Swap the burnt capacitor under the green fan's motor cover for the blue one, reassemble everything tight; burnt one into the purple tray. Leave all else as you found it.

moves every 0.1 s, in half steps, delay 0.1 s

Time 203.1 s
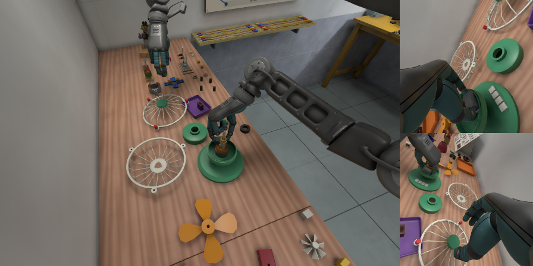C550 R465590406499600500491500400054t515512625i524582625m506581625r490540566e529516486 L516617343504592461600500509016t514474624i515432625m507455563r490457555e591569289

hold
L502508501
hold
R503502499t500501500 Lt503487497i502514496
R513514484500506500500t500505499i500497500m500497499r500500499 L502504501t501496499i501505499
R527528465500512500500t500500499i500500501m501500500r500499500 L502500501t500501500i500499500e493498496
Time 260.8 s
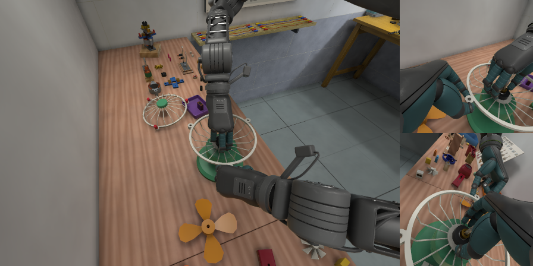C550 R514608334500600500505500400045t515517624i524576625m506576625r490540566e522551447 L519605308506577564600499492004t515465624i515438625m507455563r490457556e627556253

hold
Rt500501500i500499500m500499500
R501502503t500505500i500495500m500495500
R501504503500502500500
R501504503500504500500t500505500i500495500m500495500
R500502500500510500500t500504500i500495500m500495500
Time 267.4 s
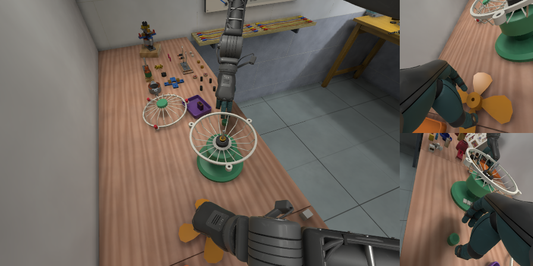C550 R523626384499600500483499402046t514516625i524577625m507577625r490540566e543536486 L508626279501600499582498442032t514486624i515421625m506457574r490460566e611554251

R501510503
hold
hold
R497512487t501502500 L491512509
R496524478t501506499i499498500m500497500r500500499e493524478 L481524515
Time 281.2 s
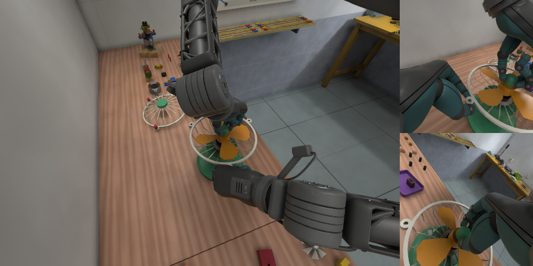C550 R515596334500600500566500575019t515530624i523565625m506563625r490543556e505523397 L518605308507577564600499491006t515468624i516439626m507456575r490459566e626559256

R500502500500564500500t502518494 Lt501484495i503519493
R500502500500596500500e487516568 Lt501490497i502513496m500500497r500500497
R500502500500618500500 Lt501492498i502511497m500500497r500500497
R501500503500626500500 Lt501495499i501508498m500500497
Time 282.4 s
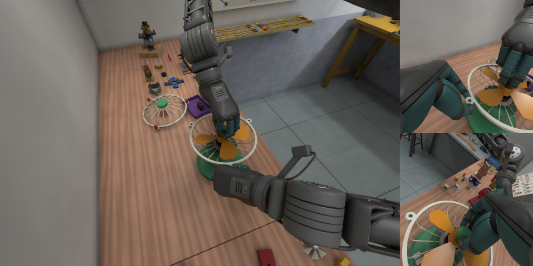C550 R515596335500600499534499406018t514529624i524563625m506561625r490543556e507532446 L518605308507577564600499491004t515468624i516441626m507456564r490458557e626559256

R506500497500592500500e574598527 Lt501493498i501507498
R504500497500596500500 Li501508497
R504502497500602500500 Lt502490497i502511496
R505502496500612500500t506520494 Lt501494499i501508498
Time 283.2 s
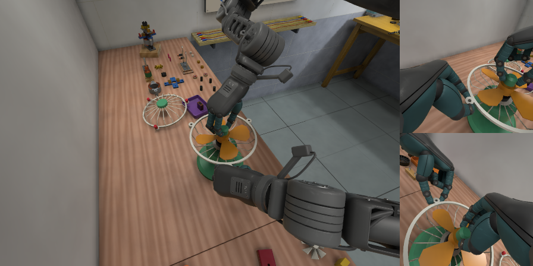C550 R515596335500600499413500450018t513529624i524562624m506561625r490543556e530561439 L518605308507577564600499491005t515468624i516441625m507455563r490457556e626559256

R503500495502608501500e543528391 Lt502485495i503516494
R503500495502562501500t507521494 Li503517494
R503500495502522501500
hold
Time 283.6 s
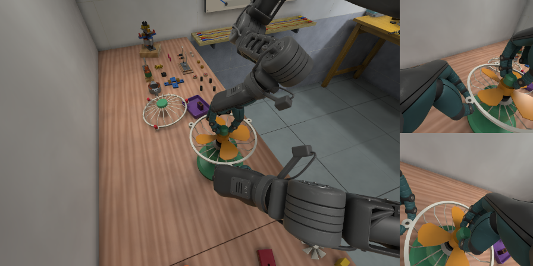C550 R515597335499600499402499520018t513529624i524563624m506562625r490543556e540568420 L518605308507577564600499491004t515467624i516441626m507455562r490457556e626559256

R501500494
R499500497500500500500
hold
hold
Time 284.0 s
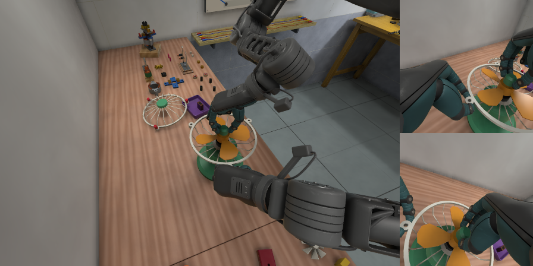C550 R515597336499600499402499521018t514529624i524563625m506562625r490543556e540568420 L518605308507577564600499491004t515467624i516441626m507455562r490457556e626559256

hold
R500500496501496498500t505514496i498494498m500494497
R499500493501492498500t501504499i499498499m500498499
R499500493501474498500t500499500i500501500m500501500
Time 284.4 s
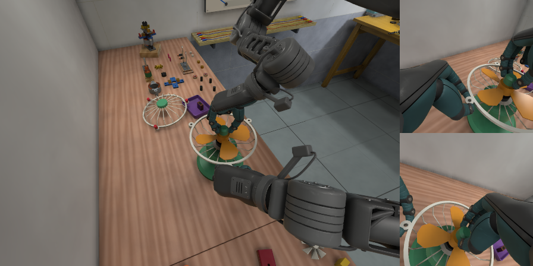C550 R515597335499600499402499519020t514529624i523564625m506562625r490543556e540568420 L518605308507577564600499491004t515467624i516441626m507455562r490457556e626559256

R501500494500452500500t500497500i501503500m500503500
R502500496500418500500t501495500i501506500m500506500e456472572 Lt502488496i502515494
R501502498503392499500t502495500i500505501m500507500r500498505 Lt503489497i502513495
R500500504503378499500t501497500m501506500r500497506e437438605 Lt502491498i502511496
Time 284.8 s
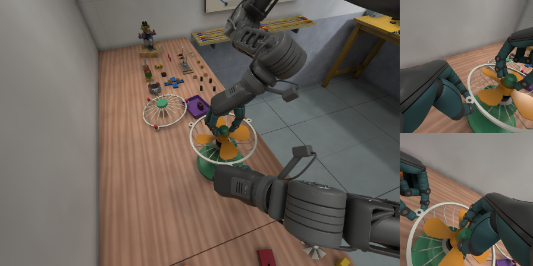C550 R515596334499600499402499478028t514525624i524568624m506567625r490543556e535566428 L518605308507576564600499491004t515467624i516441626m507455562r490457556e626559256

R501500503500376500500m501502500r500498507 Lt502492498i501509497
R501500503498378499500t501501500r500500505 Lt502494499i501508498
R501500503499382497500m500499500r500500504 Lm500500501
R499498502501392498500e441422523 Lt502494498r500501501
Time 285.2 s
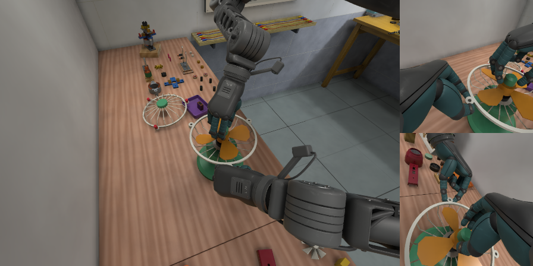C550 R515597335500600500463500407032t515523624i524570625m507571625r490540565e520548448 L518605308507577564600499491005t515468624i516441626m507455563r490457556e626559256

R497498501500404500500
R497500501498410499500i500501500
R499500502499410497500e455450470
R498498499501410498500
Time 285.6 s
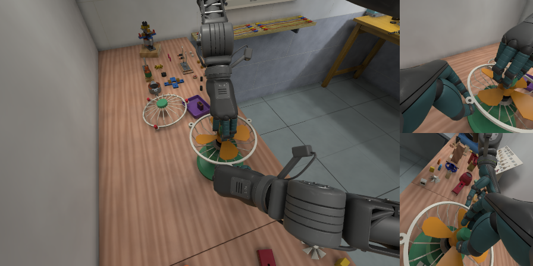C550 R515596335499600499520499402032t515524624i524570625m506570625r490540566e512539448 L518605308507577564600499491005t515468624i516441626m507455563r490457556e626559257

R498498499500406500500 Lt501492498i501509497
R502500501500398500500 Lt501493498i501508497
R502500501500390500500
R500500500500382500500
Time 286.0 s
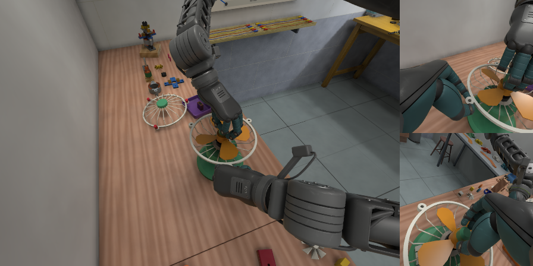C550 R515596335499600499577500437032t515524624i524570625m506570625r490540566e506534437 L518605308507577564600499491005t515468624i516441626m507455563r490457556e626559256

R500500500502376501500e488482384
R500500500502374501500e490468380
R498498499502374501500e496460385
R499500502502374501500
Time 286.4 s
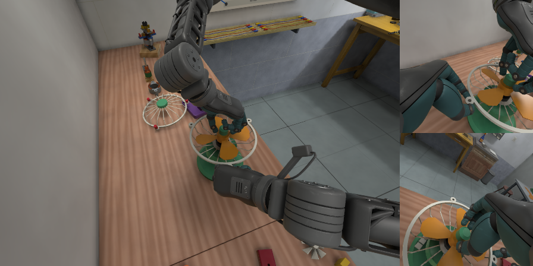C550 R515596335500600499598500518032t515524624i524571625m506570625r490540566e504531415 L518605308507577564600499491005t515468624i516441625m507455563r490457556e626559256

R499498502502382501500
R499500502502424501500
R500500500502468501500
R499502502
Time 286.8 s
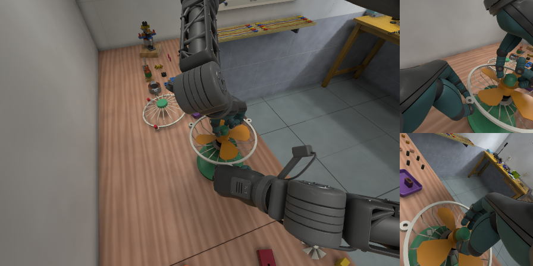C550 R515596335501600499565500576032t515524624i524571625m506570625r490540566e505526398 L518605308507577564600499491005t515468624i516441625m507455563r490457556e626559257

R500500500501500503500
Li501508498
hold
Rt500505500i500495500m500495500
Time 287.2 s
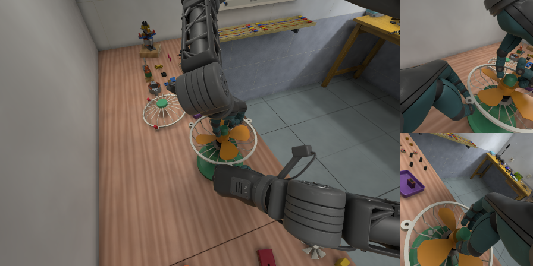C550 R515596335500600499565501576032t515524624i524571625m506570625r490540566e505526398 L518605308507577564600499491005t515468624i516441626m507455563r490457556e626559256

Re498494499
R500502500500502500500t500505500i500495500m500495500
R500502500500506500500t500504500i500494500m500495500
R502500501500510500500t500499500i500495500m500499500
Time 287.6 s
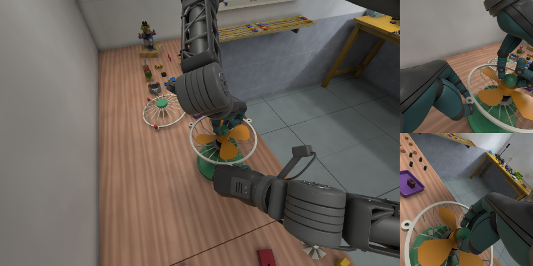C550 R515596335500600500566501575023t515528625i524565626m506566625r490540566e505525398 L518605308507577564600499491005t515468624i516441626m507455563r490457556e626559256

R502500501500524500500t500499500i500494500
R500500500500544500500t501508498i499497499m500496498
R500502500498578499500t501516496i499495498m500493498r500500497e491516552
R500502500498606499500t502516496m500493498
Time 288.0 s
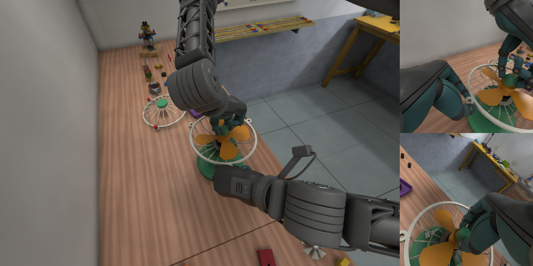C550 R515596335499600500582501558020t515528624i524563626m506565625r490540566e505526401 L518605308507577564600499491005t515468624i516441626m507455563r490457556e626559257

R500500500500622500500t501515496i499493498m499493498r500500497
R502500501500624500500t501516495i498491497m499491496r500500497e498520612
R502500501498624499500t501518495i498490497r500500497
R500500500498624499500t502519494m500491496
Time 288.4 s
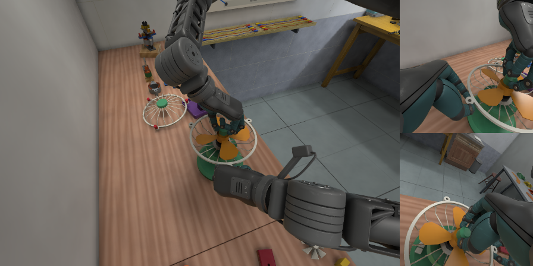C550 R515596335499600500597501477018t515530624i524563626m506564625r490540562e503531420 L518605308507577564600499491005t515468624i516441626m507455563r490457556e626559256

R500500500498616499500t502520494r500501497e514502599
R500500500498606499500
R501500498498600499500r500501497e532526568 Lt502492498i502510497
R502500496498598499500e559570555 Lt501494499i501508498
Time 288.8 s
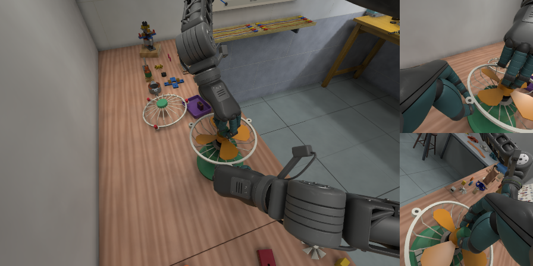C550 R515596335499600500551500414018t516531624i524563626m506564625r490541558e506531440 L518605308507577564600499491005t515468624i516441626m507455563r490457556e626559256

R502500496498600499500e581598540
R499500497500600500500i498490496r500501499e579590521 Lt502492498i502509497
R499500497500602500500 Lt502490497i502511496
R499500497500606500500 Lt502488497i502513495m500500499r500499499
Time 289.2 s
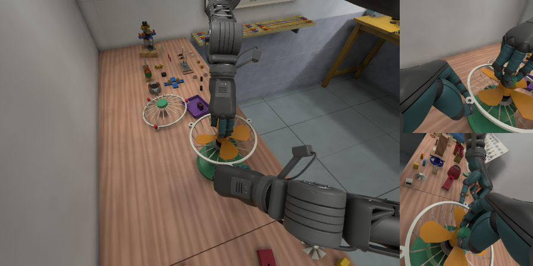C550 R515596335500600500483500401018t515530624i524563625m506564625r490542556e519547449 L518605308507577564600499491005t515468624i516441626m507455563r490457556e626559256

R499500497500616500500 Lt502487496i502515494
R499500497502624501500 Lt502485496i502516494
R498500499502626501500e568568404 Lt503485495i503517494
R496500498502626501500
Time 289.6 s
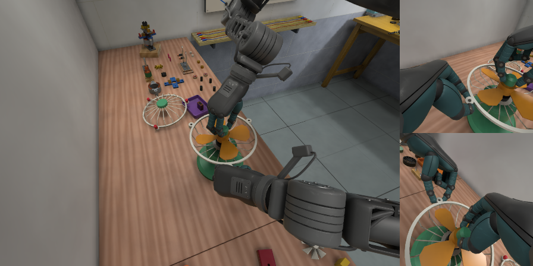C550 R515596335501600499411500455018t515530624i524563625m506564625r490542556e537565437 L518605308507577564600499491004t515467624i516441626m507455563r490457556e626559256

R496500498502626501500 Li503517493
R500498500502600501500
R500498500504552502500e521508446
R499500502504516502500 L499500502
